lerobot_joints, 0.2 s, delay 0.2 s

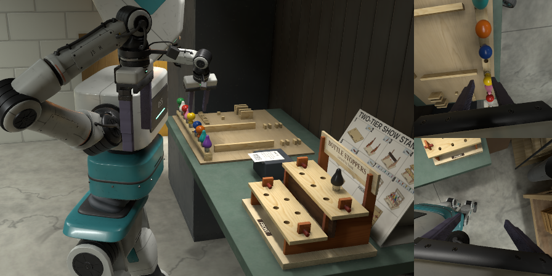R joints 28 121 28 121 150 -115 46, 180 -320 372, 0 0 -100, 0 -100 0, 128. L joints 72 127 -71 131 79 -97 -59, 151 590 137, -15 38 -91, -90 -43 -3, 50. Torso joints 386. Base. Camera 504 -1325 786, -15 92 -37, 99 17 2
{"right_j1.pos": 27.6, "right_j2.pos": 120.9, "right_j3.pos": 28.2, "right_j4.pos": 120.9, "right_j5.pos": 150.1, "right_j6.pos": -115.1, "right_j7.pos": 45.9, "right_grip.pos": 100, "left_j1.pos": 72.3, "left_j2.pos": 126.8, "left_j3.pos": -71.3, "left_j4.pos": 130.9, "left_j5.pos": 79.2, "left_j6.pos": -97.4, "left_j7.pos": -59.2, "left_grip.pos": 39, "t1.pos": 386.2, "forward.pos": 0.0, "left.pos": 0.0, "turn_left.pos": 0.0}

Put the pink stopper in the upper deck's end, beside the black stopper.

{"right_j1.pos": 27.6, "right_j2.pos": 120.9, "right_j3.pos": 28.2, "right_j4.pos": 120.9, "right_j5.pos": 150.1, "right_j6.pos": -115.1, "right_j7.pos": 45.9, "right_grip.pos": 100, "left_j1.pos": 69.4, "left_j2.pos": 131.9, "left_j3.pos": -78.6, "left_j4.pos": 127.8, "left_j5.pos": 70.3, "left_j6.pos": -89.9, "left_j7.pos": -66.4, "left_grip.pos": 39, "t1.pos": 386.2, "forward.pos": 0.0, "left.pos": 0.0, "turn_left.pos": 0.0}
